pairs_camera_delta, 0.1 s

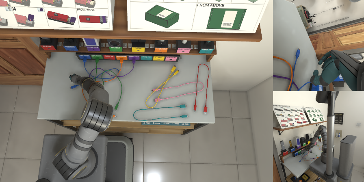R -301 -71 1135, -7 -26 96, -95 -28 -14, 12, tips 14 22 90, 14 57 91, 5 36 62. Base. Camera 1145, 0 -29 -96

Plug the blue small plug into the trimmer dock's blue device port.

position x=-1 y=+4 z=+4 rotation rx=-9.4 ry=-6.4 rz=+8.3 grip=+2 thumb thumb_x=+0 thumb_y=-2 thumb_z=+0 index index_x=+0 index_y=+1 index_z=+0 middle middle_x=+0 middle_y=+0 middle_z=+0
